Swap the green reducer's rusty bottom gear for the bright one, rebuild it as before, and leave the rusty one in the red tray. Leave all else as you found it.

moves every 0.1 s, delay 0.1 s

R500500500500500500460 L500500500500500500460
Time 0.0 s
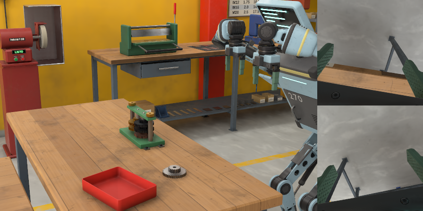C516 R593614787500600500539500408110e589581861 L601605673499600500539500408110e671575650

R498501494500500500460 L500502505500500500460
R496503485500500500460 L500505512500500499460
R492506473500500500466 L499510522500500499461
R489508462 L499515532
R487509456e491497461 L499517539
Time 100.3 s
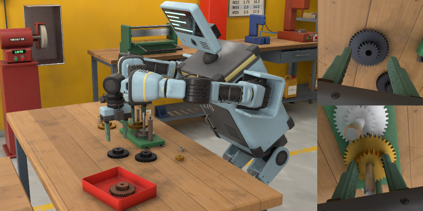C516 R476652700500600500410500456038e461599776 L456650650500600499591500542057e531598631

R500503500 L503522493500499500500
R500501500500500500520 L502522496
L501517499
L500510500
L500505500
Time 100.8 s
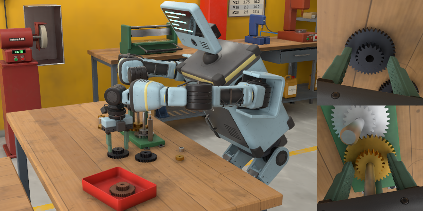C516 R476653700500600500410500456058e461600776 L457660648500600499590500543057e532603629

hold
hold
L500499500500500500460
L500499500500500500460
L499500500500500500460
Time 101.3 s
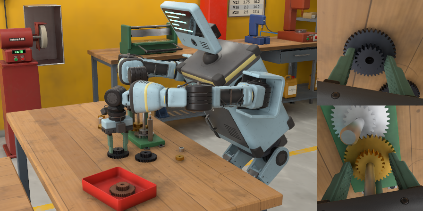C516 R476653700500600500410500456058e461600776 L457661648500600499590500543040e532604628

L500500500500500500490
R500499500 L500500500500500500490
R500491500 L500500500500500500490
R500480500e503486499
R500467500
R499458501 L500498500
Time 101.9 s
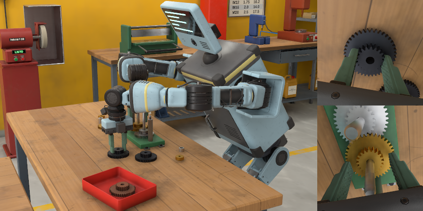C516 R476649700500600500410500456058e461598776 L457661648500600499590500543038e532604629

R495454505 L500491501
R489456510 L501480502
R478469520 L504467508e503480502
R467485528 L509458515e505474502
R462498531 L513457522
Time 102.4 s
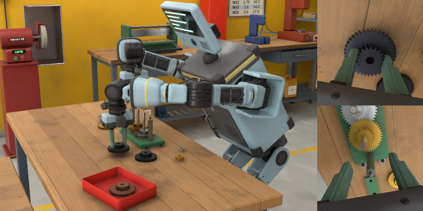C516 R470627705500600500410500456058e463588780 L458654649500600499590500543038e532599629

R462506531 L516459527
R466518529e495512528 L518463529
R468528526e496514527 L518463530
R472534522 L519466532
R477536519 L521470535
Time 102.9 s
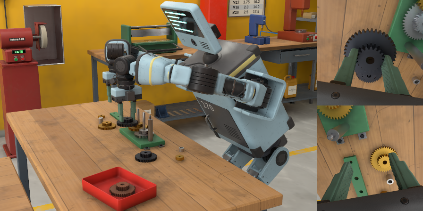C516 R451634721500600500410500456058e461594796 L467632663500600499590501543038e536587630

R481532516500501501500 L523480537
R485525513 L523491537
R490517508 L520499533
R494511504 L516503526e500495504
R497506502 L510507516e500498502
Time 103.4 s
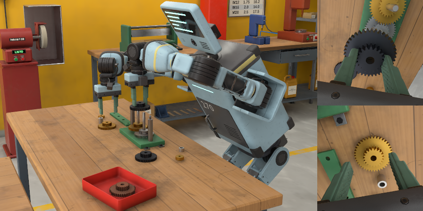C516 R441649729500600500410500457058e460602804 L479624682500600499590501543038e537581633

L504508506e499501500
L501504501e499502499
L500500500e500500500
Le501499500
hold
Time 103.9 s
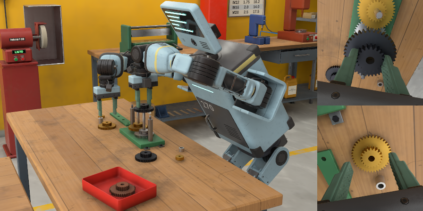C516 R440651730500600500410500457058e459603804 L482628687500600499590500543038e536581633

hold
hold
L500501500
L501504500
L501506500
L500507500
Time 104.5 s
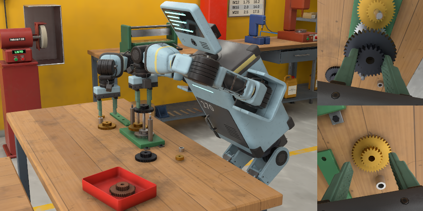C516 R440650730499600500410499457058e460603804 L482629687500600499590500543038e536581633

L500507500
L500507500
L500511500
R500501501 L501518500
R498509504 L501524500
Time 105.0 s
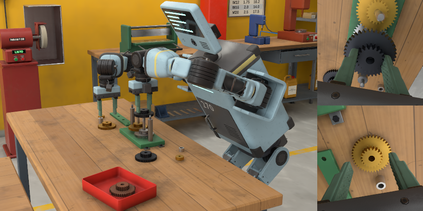C516 R441650730499600500410499457058e459603804 L482634687500600499590500543038e536584632

R496518507 L500527500
R497522506 L500524500
R498522503 L501518501
R499517502 L501511500
R500511501 L500507500e500500500
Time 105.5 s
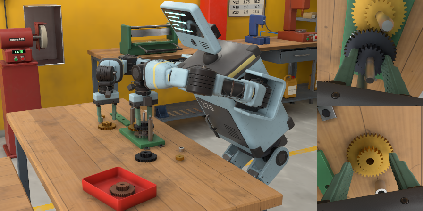C516 R439659732500600500410500457058e459607807 L482647687500600499590500543038e534590630

R500505500 L500503500
hold
R500500500
R500500500500500500460
R500500500500500500460
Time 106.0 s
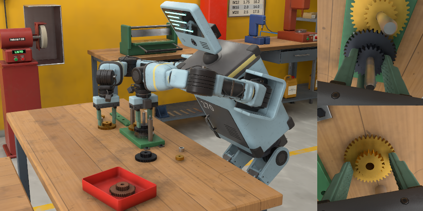C516 R439662732500600500410500457058e459609807 L482649687500600499590500543038e534590630

R500500500500500500460
R500500500500500500462
L500502501500500500520
hold
hold
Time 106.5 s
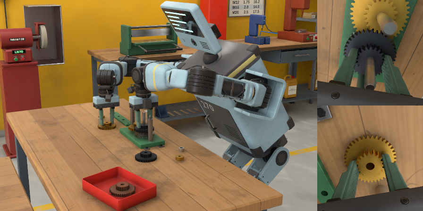C516 R439662732500600500410500457038e459609807 L482649687500600500590500543046e534590631

hold
R500498500 L500498499
R501489500 L500490499
R502477499 L500480500
R506463494 L501469500
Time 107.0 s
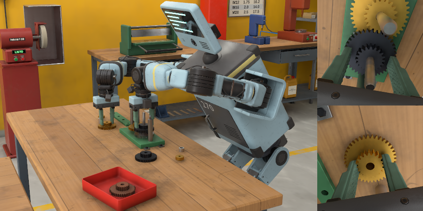C516 R439661732500600500410500457038e459608807 L481648687500600499590500543058e534590631

R512453490e502476489 L501460498
R518451485e503473487 L501457490
R522453482 L501461479
R524455479 L501475466
R526459477 L502490456e519500480
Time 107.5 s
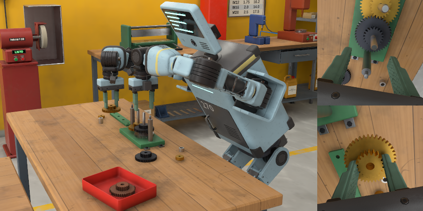C516 R445641727500600500410500457038e460597801 L482630684500600499590500543058e538582630

R531469473 L502501452e519505478
R536480469 L501509453e518510478
R538491467 L501521457e517514479
R538498467 L501529461
R533503472 L501534467500501500500
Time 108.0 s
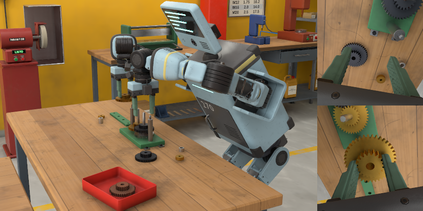C516 R464625711499600500410499457038e463587786 L482630658500600500590500543058e548585619

R526505478 L501534472
R516507487 L501530478
R507507495 L501524482
R502504499 L501517488
L501510493
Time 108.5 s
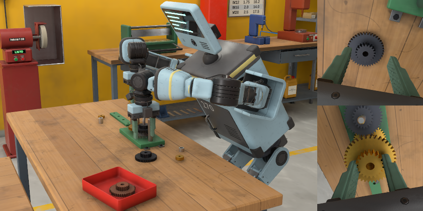C516 R476628700499600500410499457038e465588775 L482647643500600500591500542058e553595612

L500505497
L500501499
hold
hold
R500500500
R500503500
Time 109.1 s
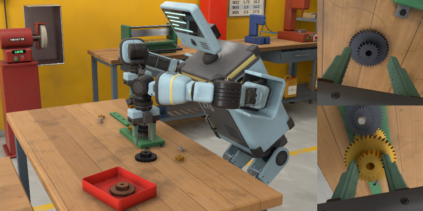C516 R476629700499600500410499457038e465588775 L482649641500600500591500542058e554597611

R500506500
R500507500
R501506500
R501506500
R500510500
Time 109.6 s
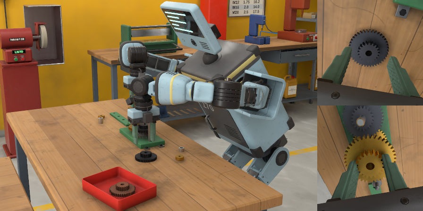C516 R476632700499600500410500457038e464590775 L482649641500600500591500543058e554597611

R500515500e498505502 L500501500
R500520500e498506501 L502509496
R500522500 L505517492
R500519500 L504522493
R500514500 L502523496e502508497
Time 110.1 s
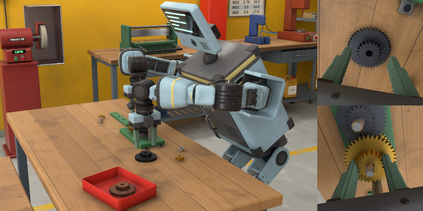C516 R476643700500600500410500456038e463594776 L484654639500600500590500543058e555599610

R500510500 L501517499e500504499
R500505500 L500510500
R500501500 L500505500
hold
hold
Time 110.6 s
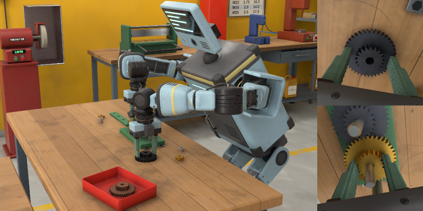C516 R476647700500600500410499457038e462596776 L484661638500600500591500542058e555601609

L500499500500499500460
L500499500500499500460
L500500500500500500460
hold
hold
L500500500500500500460
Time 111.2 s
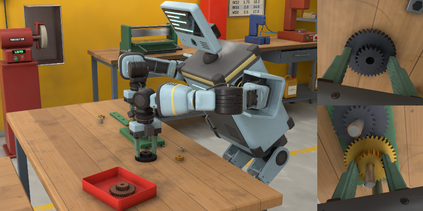C516 R476647700500600500410499457038e462596776 L484661638500600500590500543051e555601609

L500500500500500500462
hold
R500501500500500500520
hold
hold
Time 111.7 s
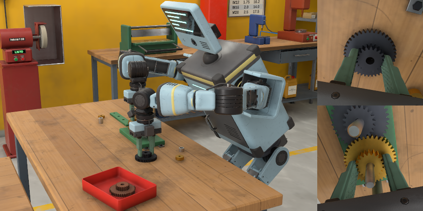C516 R476647700500600500410499457048e462596776 L484661638500600500590500543038e555601609

hold
R500498500500500500482 L500498500
R500490500 L500489501
R500478501 L500478502
R499464502 L499464508
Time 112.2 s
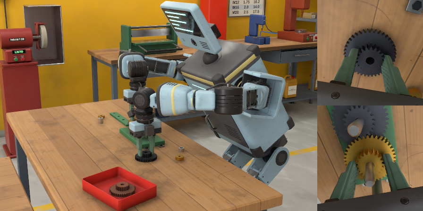C516 R476646700500600500410500457040e462595776 L484660638500600500590500543038e555601609

R496456506 L499454516
R484462517 L498451523
R472474529 L498453528e491475514
R465489536 L498456532e489475517
R463502538 L498459535e487477519
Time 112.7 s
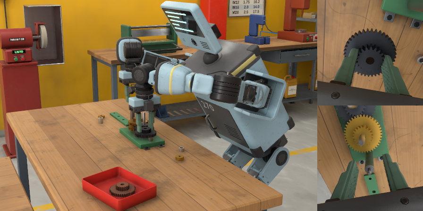C516 R469627707499600500410499457040e463588783 L483637647500600500590500543038e552590614

R463513536 L497469541e485480521
R465520534 L497480547
R466526534 L497491550
R467528533e499516530 L497498550
R468529532e500515526 L498503543
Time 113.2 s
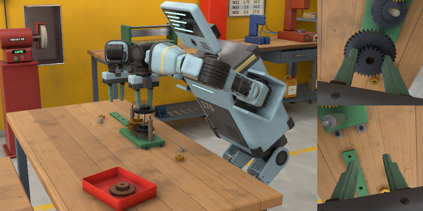C516 R449634727500600500410500457040e461595802 L482623671500600500590500543038e543581626

R470529530e501515524 L498504534
R474525526 L499506520
R478520522 L500508509
R485513515 L500505503
R491509509
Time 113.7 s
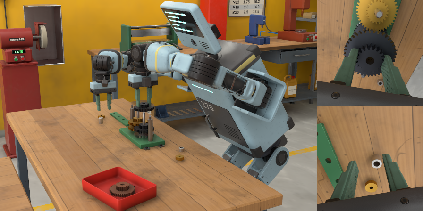C516 R434649743500600500410500457040e461603814 L482627687500600500590500543038e537580633

R495504504
R499501501
hold
hold
R499505503 L500500500
